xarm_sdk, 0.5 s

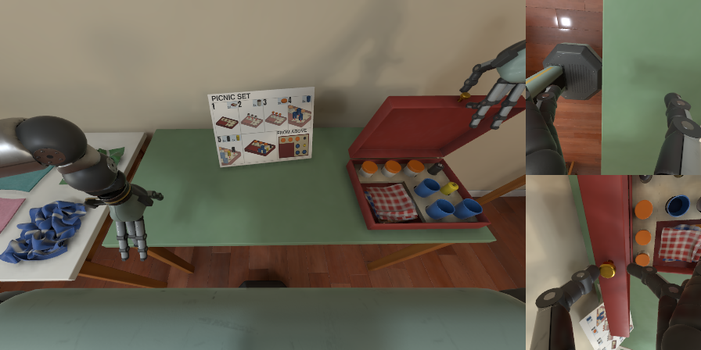R 612 -579 371, 32 -1 -95, -95 1 -32, 33, tips 0 -26 145, 23 102 130, 0 25 146, -23 95 136. L 337 322 153, -1 1 -100, 100 0 -1, 126, tips 0 76 144, 23 -103 129, 0 -74 146, -23 -103 129. Base. Head 0 54. Camera 127 -1 670, 58 0 -81, 0 -100 0
right.set_servo_cartesian([611.6, -579.1, 371.2, -161.1, -0.1, -90.7])
right.set_gripper_position(225)
right.move_thumb(0.0, -26.4, 144.8)
right.move_index(23.0, 102.0, 129.8)
right.move_middle(0.0, 24.7, 146.4)
right.move_ring(-23.0, 94.6, 135.9)
left.set_servo_cartesian([337.1, 322.4, 152.7, -179.7, -0.3, 89.7])
left.set_gripper_position(850)
left.move_thumb(0.0, 75.8, 144.3)
left.move_index(23.0, -102.9, 129.0)
left.move_middle(0.0, -74.2, 146.5)
left.move_ring(-23.0, -102.7, 129.1)
base.move(0.0, 0.0, 0.0)
head.move(-0.1, 54.3)

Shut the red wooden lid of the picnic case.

right.set_servo_cartesian([586.0, -580.3, 367.3, -156.7, -0.1, -90.8])
right.set_gripper_position(219)
right.move_thumb(0.0, -25.7, 144.1)
right.move_index(23.0, 102.8, 129.3)
right.move_middle(0.0, 24.0, 146.7)
right.move_ring(-23.0, 99.3, 131.3)
left.set_servo_cartesian([337.4, 322.6, 152.6, -179.7, -0.2, 89.7])
left.move_thumb(0.0, 75.6, 144.4)
left.move_index(23.0, -102.8, 129.0)
left.move_middle(0.0, -74.1, 146.6)
left.move_ring(-23.0, -102.2, 129.2)
